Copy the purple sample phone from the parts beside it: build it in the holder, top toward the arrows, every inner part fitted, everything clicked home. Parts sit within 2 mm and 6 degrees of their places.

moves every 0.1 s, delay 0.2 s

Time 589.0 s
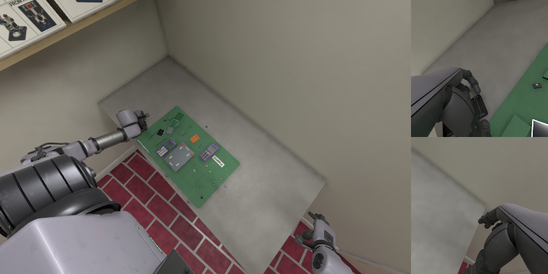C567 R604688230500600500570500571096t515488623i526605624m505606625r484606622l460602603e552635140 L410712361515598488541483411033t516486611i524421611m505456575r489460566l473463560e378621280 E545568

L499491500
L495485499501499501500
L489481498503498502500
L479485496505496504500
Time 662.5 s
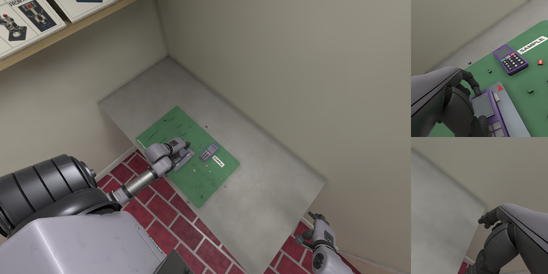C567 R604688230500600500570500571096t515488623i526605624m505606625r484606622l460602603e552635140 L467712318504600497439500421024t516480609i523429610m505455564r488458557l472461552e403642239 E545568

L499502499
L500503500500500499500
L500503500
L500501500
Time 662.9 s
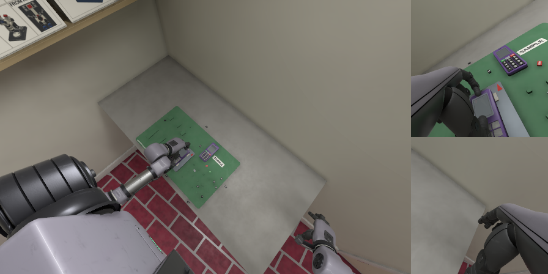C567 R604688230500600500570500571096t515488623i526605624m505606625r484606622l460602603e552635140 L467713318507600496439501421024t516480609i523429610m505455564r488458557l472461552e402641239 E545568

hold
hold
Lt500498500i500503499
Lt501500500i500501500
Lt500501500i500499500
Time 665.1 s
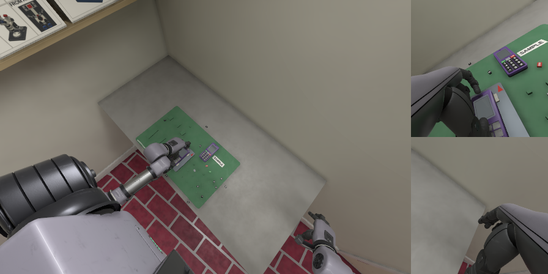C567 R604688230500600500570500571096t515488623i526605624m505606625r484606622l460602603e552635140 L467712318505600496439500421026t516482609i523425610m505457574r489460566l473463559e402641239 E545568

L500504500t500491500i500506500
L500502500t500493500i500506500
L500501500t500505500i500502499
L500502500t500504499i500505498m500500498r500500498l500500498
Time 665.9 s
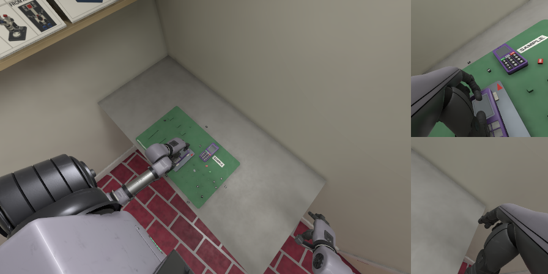C567 R604688230500600500570500571096t515488623i526605624m505606625r484606622l460602603e552635140 L467713318504600497439500421009t516472607i522441608m505457571r489460564l473463557e403642239 E545568

L500500500t500498500m500500497l500500498
Lt500497500m500500497r500500497l500500498
Lt500497500m500500497l500499498
Lm500500497r500499498l500499498
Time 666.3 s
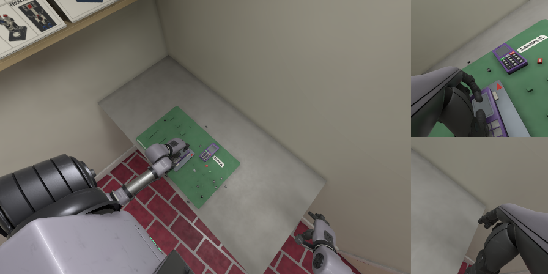C567 R604688230500600500570500571096t515488623i526605624m505606625r484606622l460602603e552635140 L467713318504600497439500421006t516470607i522442608m505456568r489460560l473463555e403642239 E545568

Lt500498500m500499498r500499498
L501499500t500500501i500499501r500499499l500499499
L501495500t500501501i500498501m500500501r500499500l500499500
L500490500i500497501m500501506r500501505l500500504
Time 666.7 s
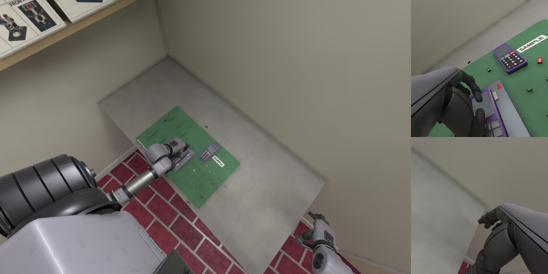C567 R604688230500600500570500571096t515488623i526605624m505606625r484606622l460602603e552635140 L467713318504600497439500421004t516468607i522442608m505456565r488459558l473462553e403642239 E545568

L499486500i500497501m500500506r500501506l500501505
L500502500m500500506r500501506l500501505
Lm500500505r500500504l500501504
Li500499500
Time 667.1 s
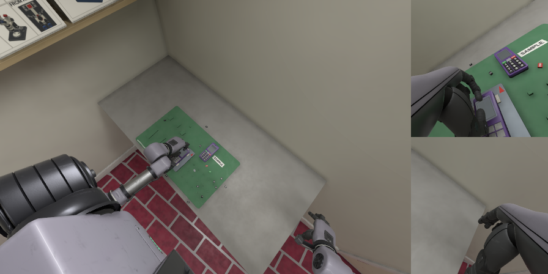C567 R603688230500600500570500571096t515488623i526605624m505606625r484606622l460602603e552635140 L467710318504600497439500421007t516469608i522439610m505456571r489460564l473462557e402641239 E545568

Ll500500501
hold
hold
L499500500t500499500
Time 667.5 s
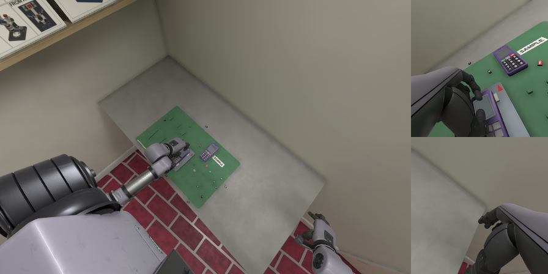C567 R604688230500600500570500571096t515488623i526605624m505606625r484606622l460602603e552635140 L467712318504600497439500421007t516469608i522438610m505457574r489460566l473462560e403641239 E545568

L498500501
L499501501
L500503500
L500504500
hold
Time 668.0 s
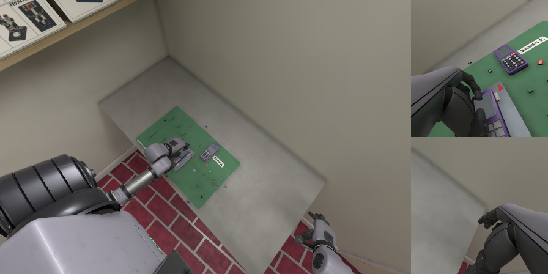C567 R604688230500600500570500571096t515488623i526605624m505606625r484606622l460602603e552635140 L467712318504600497439500421006t516469608i522438610m505457574r489460566l473462560e403641239 E545568

L500501500
L501501499
L501501500
hold
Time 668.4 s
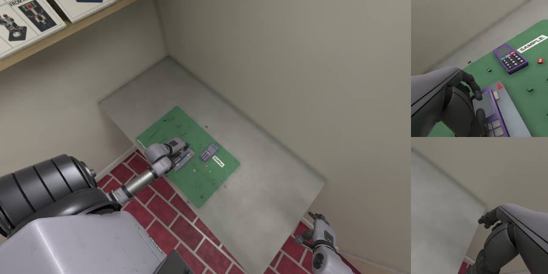C567 R604688230500600500570500571096t515488623i526605624m505606625r484606622l460602603e552635140 L467713318504600497439500421006t516469608i522438609m505457574r489460566l473462560e403642239 E545568

L500500501
L499500501t499500501
L499500500
L499500499
L500501499t500501500
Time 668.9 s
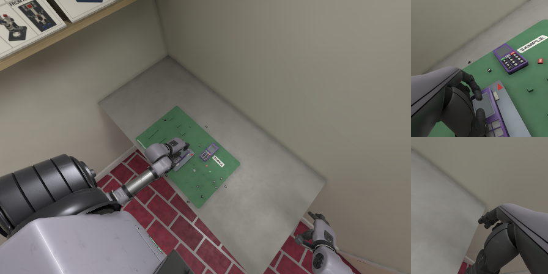C567 R604688230500600500570500571096t515488623i526605624m505606625r484606622l460602603e552635140 L467713318504600497439500421006t516468608i522438609m505457574r489460566l473462560e403641239 E545568

hold
hold
L500502500t500501501
L500503500
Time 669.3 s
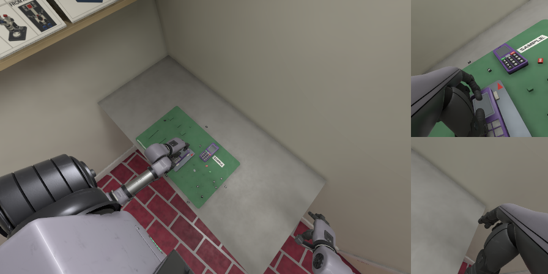C567 R604688230500600500570500571096t515488623i526605624m505606625r484606622l460602603e552635140 L467713318505600497439500421006t515468608i522439609m505457574r489460566l473462560e403641239 E545568

L500505500t500501501
hold
L500505499
Lt500501502i500499501
hold
Li500499502
L500501499t500500503
L500497499
L500491499i500498501
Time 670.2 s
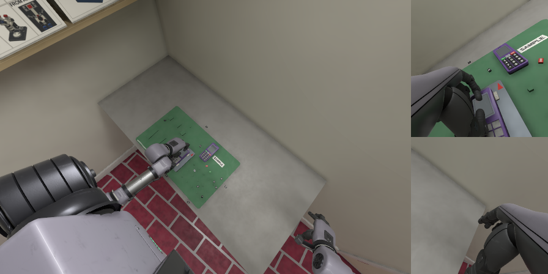C567 R604688230500600500570500571096t515488623i526605624m505606625r484606622l460602603e552635140 L467713318505600497439500421006t515469608i522439609m505457574r489460566l473462560e403642239 E545568

L500486500i500499500
L500489500t500500499i500500499
L500495500
Lt500500498
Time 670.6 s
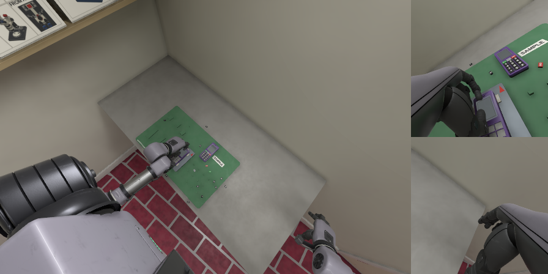C567 R604688230500600500570500571096t515488623i526605624m505606625r484606622l460602603e552635140 L467709318504600497439500421007t515469610i522438610m505457574r489460566l473462560e401641239 E545568

hold
hold
L500502500
L500505500
L500507500
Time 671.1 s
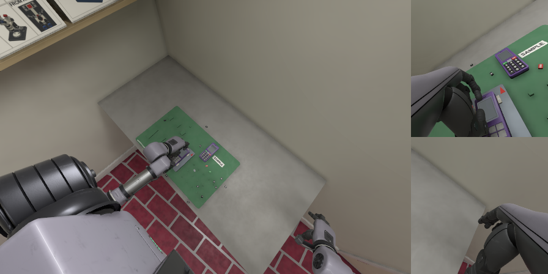C567 R604688230500600500570500571096t515488623i526605624m505606625r484606622l460602603e552635140 L467709318504600497439500421007t515469608i522438610m505457574r489460566l473462560e401641239 E545568

L500508500
L500507500
L500505500
L500504500
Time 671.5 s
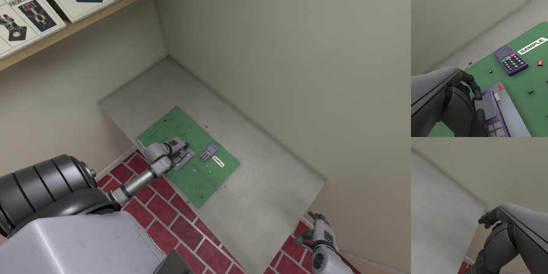C567 R604688230500600500570500571096t515488623i526605624m505606625r484606622l460602603e552635140 L467712318504600497439500421007t515469608i522438610m505457574r489460566l473462560e402641239 E545568

hold
L501501499
L502501499
L501501500
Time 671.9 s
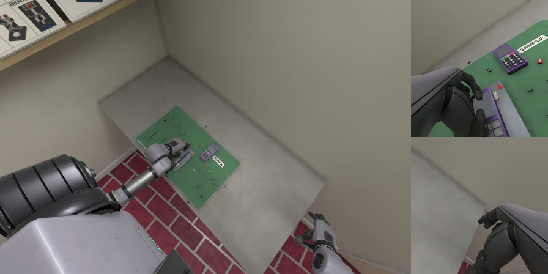C567 R604688230500600500570500571096t515488623i526605624m505606625r484606622l460602603e552635140 L467713318504600497439500421007t515469608i522438610m505457574r489460566l473462560e403642239 E545568

L500501502
L499501502
L498500501
L498500499t500499501
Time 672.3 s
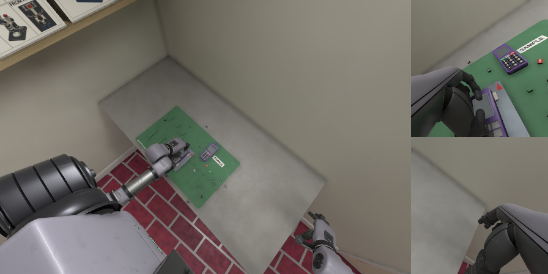C567 R604688230500600500570500571096t515488623i526605624m505606625r484606622l460602603e552635140 L467713318504600497439500421007t515469608i522438609m505457574r489460566l473462560e403642239 E545568

L499500498
hold
L501501500
Lt500501500
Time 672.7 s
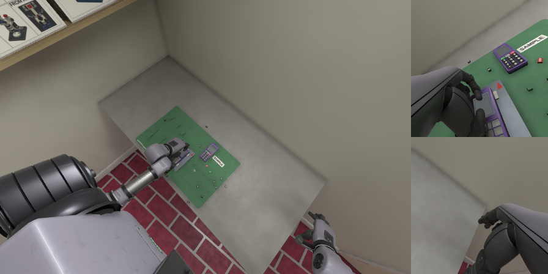C567 R604688230500600500570500571096t515488623i526605624m505606625r484606622l460602603e552635140 L467713318504600497439500421006t515468609i522438609m505457574r489460566l473462560e403641239 E545568

L501502500
L501504500
L501507500
hold
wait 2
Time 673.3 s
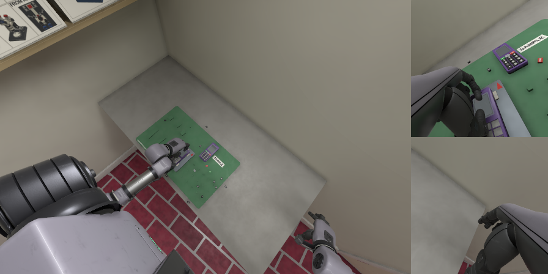C567 R603688230500600500570500571096t515488623i526605624m505606625r484606622l460602603e552635140 L467714318505600497439500421007t515470607i522439609m505457574r489460566l473462560e403642239 E545568

L500502499t500500502i500497502
L499496499500499501500t501501502
L494487500500495500500i500496502
L487479501500489500500i500498500
L476480502500481500500i500500499
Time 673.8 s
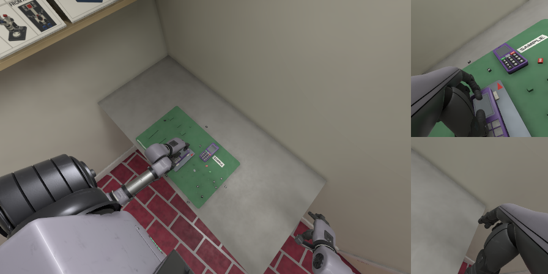C567 R604688230500600500570500571096t515488623i526605624m505606625r484606622l460602603e552635140 L467712318504600497440500420009t516470609i522437610m505457574r489460566l473462560e403642239 E545568

L468483502500475500500t499500499
L463489502500471500500
L460493503500468501500
L460497503500468501500
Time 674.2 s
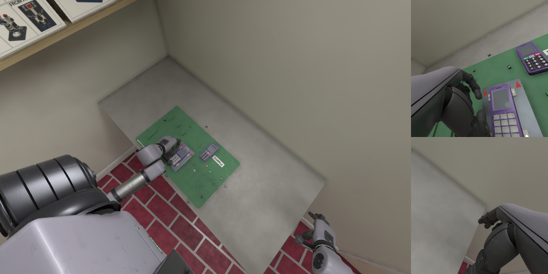C567 R604688230500600500570500571096t515488623i526605624m505606625r484606622l460602603e552635140 L456704319505600498466500406010t516471609i522436610m505457574r489460566l473462560e396637236 E545568

L460499503501468501500
L459503503501468501500
L460506502500468500500
L465508502500471500500
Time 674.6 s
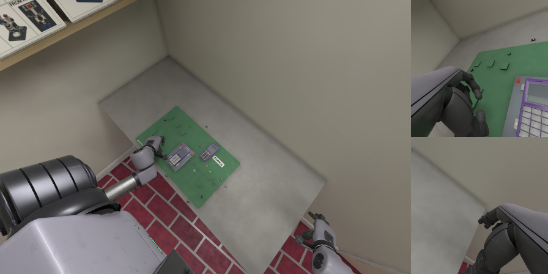C567 R604688230500600500570500571096t515488623i526605624m505606625r484606622l460602603e552635140 L437703320505600501518500402009t515471608i522436610m505457574r489460566l473462560e387631236 E545568

L469511502500475501500
L477515502500481501500
L484517501500487501500
L493513500500494501500
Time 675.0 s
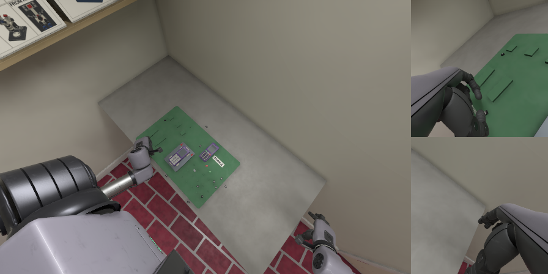C567 R604688230500600500570500571096t515488623i526605624m505606625r484606622l460602603e552635140 L424708321505600503552500414009t515471608i522436610m505457574r489460566l473462560e385630239 E545568

L498508500
hold
hold
hold
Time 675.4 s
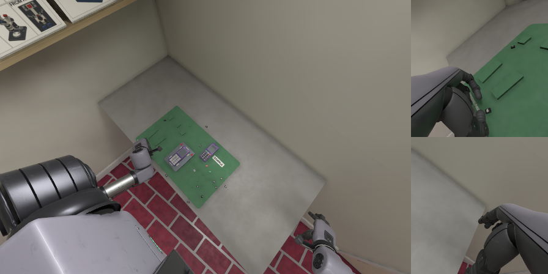C567 R604688230500600500570500571096t515488623i526605624m505606625r484606622l460602603e552635140 L422711321504600503556500417009t515471608i522436610m505457574r489460566l473462560e387632240 E545568

L499509500t500497500i499503500
L499517500t501499500i500501500
L499518500t501496499i500504499m500500498r500500499l500500499
L500513500t500499500i500502500m500499500r500501500l500501500
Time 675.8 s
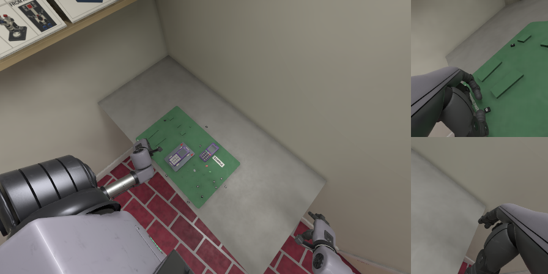C567 R604688230500600500570500571096t515488623i526605624m505606625r484606622l460602603e552635140 L422715321504600503556500417007t515469608i522438610m505457574r489460566l473462560e388633240 E545568

L500507500t500501500i500501500m500500501l500501500
L500502500t500498499i500503499m500500499r500500499l500500499
Lt500499500i500501500m500501500r500500501l500499500
Li500502500r500499500
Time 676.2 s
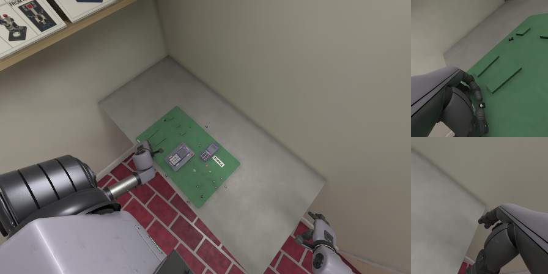C567 R604688230500600500570500571096t515488623i526605624m505606625r484606622l460602603e552635140 L422719321504600503556500417005t516468608i522440609m505456574r489460566l473463559e390634240 E545568

Lm500500501r500500501l500500501
Lt500497501i500504501
Lt500496500i500504500
Lt500496500i500505500
Lt500496500i500505500
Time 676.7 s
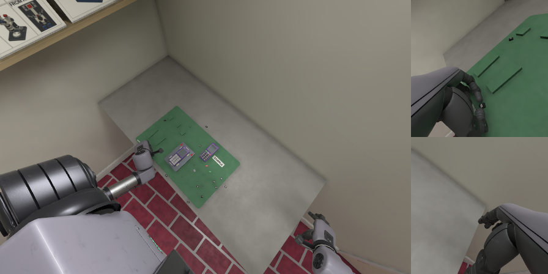C567 R604688230500600500570500571096t515488623i526605624m505606625r484606622l460602603e552635140 L422719321504600503556500417001t516466608i522443610m505457574r489460566l473462560e390634240 E545568

Lt500497500i500505500
Lt500499499i500502498
Lt501497497i500503496m500500497r500500497l500500498
hold
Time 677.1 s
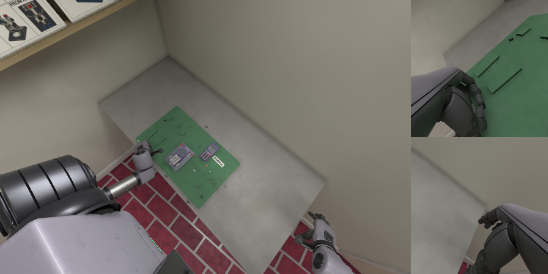C567 R604688230500600500570500571096t515488623i526605624m505606625r484606622l460602603e552635140 L422718321504600503556500417000t515464609i521446611m505457574r489460566l473462560e390634240 E545568

L500496500t501495498i500505498m500500497r500500497l500500497
L501490500m500500497r500500497
L503481499500503500500m500500497r500500497l500500498
L508474497500508500500m500500497l500500498
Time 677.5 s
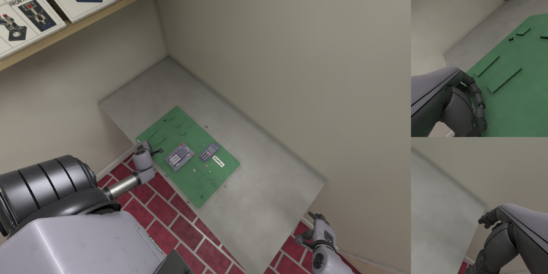C567 R604688230500600500570500571096t515488623i526605624m505606625r484606622l460602603e552635140 L422717321504600503556500417000t516464608i521446609m505457571r489460563l473462557e389634240 E545568

L517472493500516500500m500500497r500500497l500500498
L527474489500524500500
L532481487500529500500m500500497r500499498l500499498
L534487487500531499500
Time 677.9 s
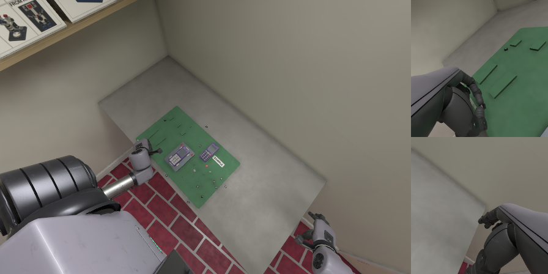C567 R603688230500600500570500571096t515488623i526605624m505606625r484606622l460602603e552635140 L427707319504600502541500409000t515464609i521447610m505456567r489460559l473462555e385629236 E545568

L534493486500532499500
L535497486500533499500m500499499r500498499l500499499
L535501486500532499500
L535504487500532499500
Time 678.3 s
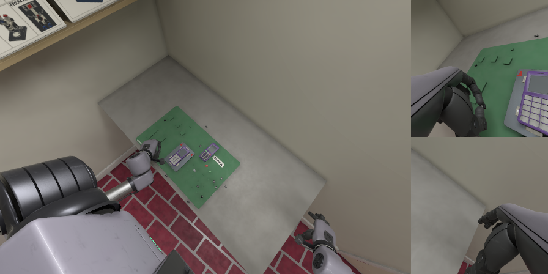C567 R604688230500600500570500571096t515488623i526605624m505606625r484606622l460602603e552635140 L441702313505600500497500400000t515464609i521447610m505456565r488459558l473461553e387629229 E545568

L532507488499528499500
L527510490499524500500
L520514493500518500500
L513518495500512499500
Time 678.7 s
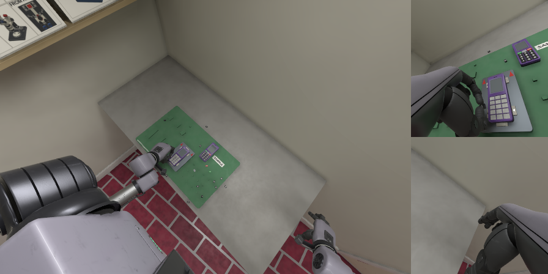C567 R604688230500600500570500571096t515488623i526605624m505606625r484606622l460602603e552635140 L455704308504600498455500411000t515464609i521447610m505455564r488457557l472461552e394633226 E545568

L507516497499507499500
L502512499
L500506500
hold
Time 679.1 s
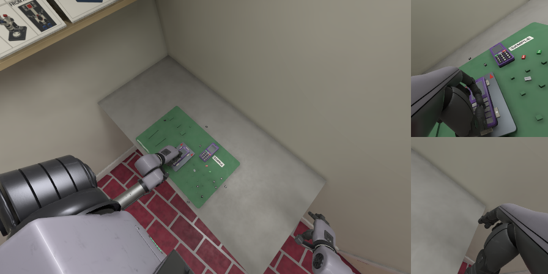C567 R604688230500600500570500571096t515488623i526605624m505606625r484606622l460602603e552635140 L460710306504600497441500419000t515464609i521447610m505455564r488457557l472461552e398635227 E545568

hold
hold
L500502500500499500500
L501503500
L501504500
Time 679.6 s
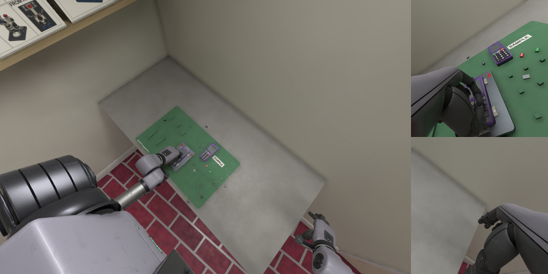C567 R604688230500600500570500571096t515488623i526605624m505606625r484606622l460602603e552635140 L460711306504600497441500419000t515464609i521447610m505455564r488457557l472461552e398635227 E545568

L500504500
L500503500
hold
hold
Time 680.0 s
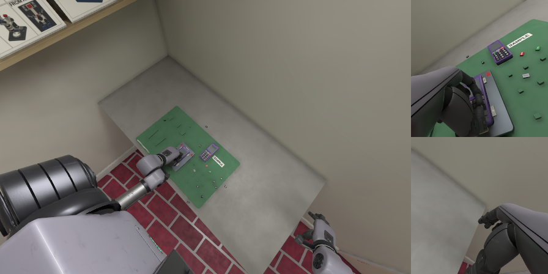C567 R604688230500600500570500571096t515488623i526605624m505606625r484606622l460602603e552635140 L460713306504600497442500419000t515464609i521447610m505455564r488457557l472461552e399636227 E545568

hold
Lt501497499i500502499
Lt500499500i500501500
Lt500501500i500499500
hold
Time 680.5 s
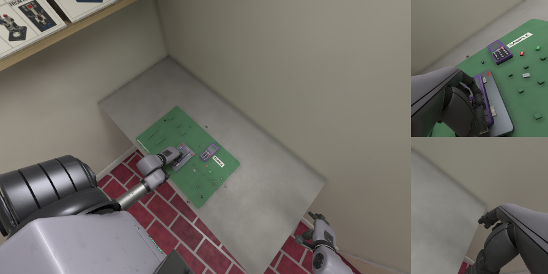C567 R604688230500600500570500571096t515488623i526605624m505606625r484606622l460602603e552635140 L460713306504600497442500419000t515464609i521446610m505455564r488457557l472461552e399636227 E545568

Lt500502500i500498500
Lt500504500i500494500m500501504r500501503l500501503
Lt500503500m500500506r500502506l500501504
Lt500501500m500501507r500502507l500501505
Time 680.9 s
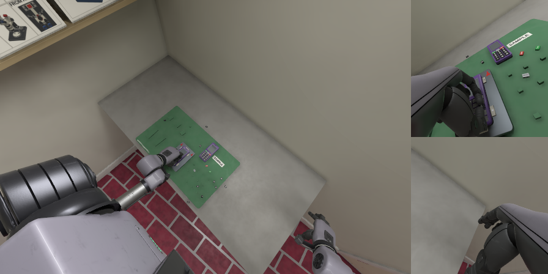C567 R604688230500600500570500571096t515488623i526605624m505606625r484606622l460602603e552635140 L460713306504600497442500419000t515465609i522445610m505455564r488457557l472461552e399636227 E545568

Lm500500506l500501504
Lr500501503
L500498500l500500502
L500494500m500500501r500500501l500500501
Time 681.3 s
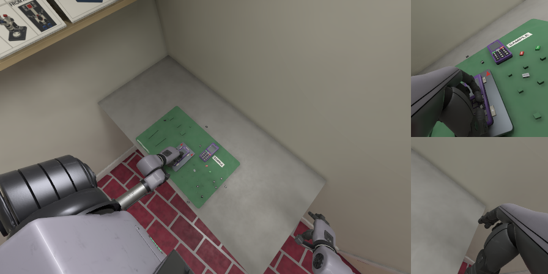C567 R604688230500600500570500571096t515488623i526605624m505606625r484606622l460602603e552635140 L460713306504600497442500419004t515467609i522440610m505457572r489460564l473462558e399636227 E545568

L502494502502500498500r500500501
L507497506506500496500
L508501507506499496500
L505503504
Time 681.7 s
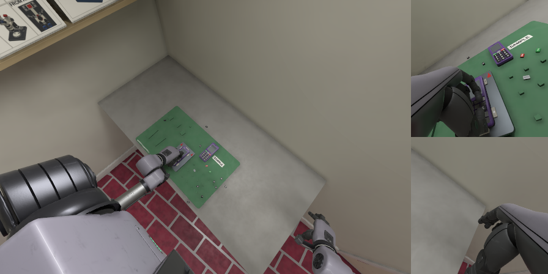C567 R604688230500600500570500571096t515488623i526605624m505606625r484606622l460602603e552635140 L461711306505600498442501419004t515467609i522440610m505456574r489460566l473462559e398635227 E545568

L501506501501500499500
L499508500
L500507499
L500506500i500500499
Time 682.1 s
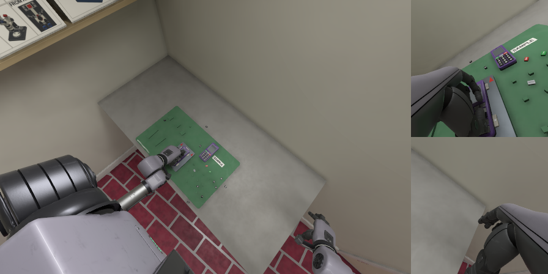C567 R603688230500600500570500571096t515488623i526605624m505606625r484606622l460602603e552635140 L463713308509600504443508419004t516467608i522440610m505456574r489460566l473462559e400636227 E545568

hold
hold
Lt499501503
L500502500
L500498500
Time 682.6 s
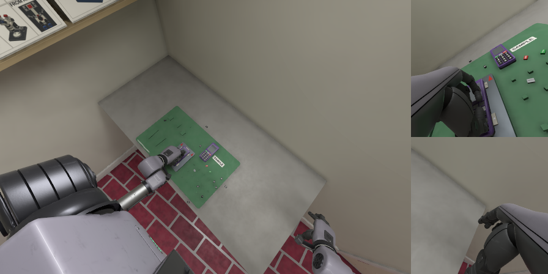C567 R603688230500600500570500571096t515488623i526605624m505606625r484606622l460602603e552635140 L463713308509600504442508419003t516466607i522440609m505456574r489460566l473462559e400637227 E545568

L498491504500498500500t499501503
L495483512500495500500
L489479525499491501500t500500499
L483483538499487501500
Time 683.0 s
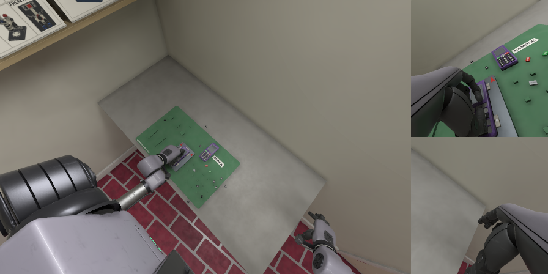C567 R604688230500600500570500571096t515488623i526605624m505606625r484606622l460602603e552635140 L462709310509600504445508417004t515467610i522440609m505456574r489460566l473462559e398636228 E545568

L480487548499483501500
L478491554498480501500
L477494556498479501500
L476498557499479501500
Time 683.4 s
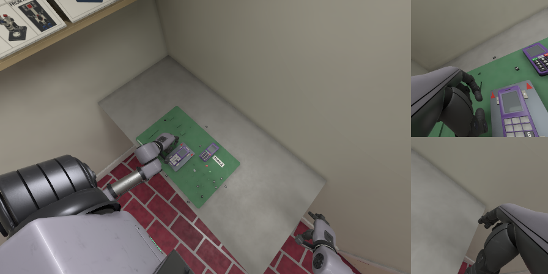C567 R604688230500600500570500571096t515488623i526605624m505606625r484606622l460602603e552635140 L454704329507600503466505406004t515467609i522440609m505456574r489460566l473462559e390635246 E545568

L475501558499479501500
L476504557498479501500
L478506553498480501500
L480509546499483501500
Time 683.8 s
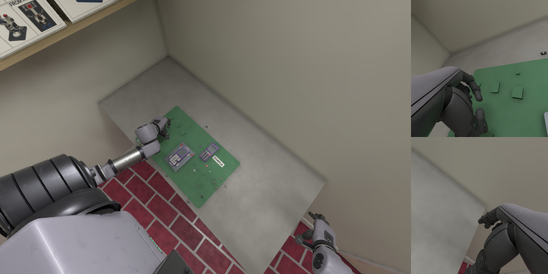C567 R604688230500600500570500571096t515488623i526605624m505606625r484606622l460602603e552635140 L443704353506600502496502400004t515467609i522440609m505456574r489460566l473462559e389635266 E545568

L484513535499487501500
L489516524499491501500
L495516514500494500500
L498511505
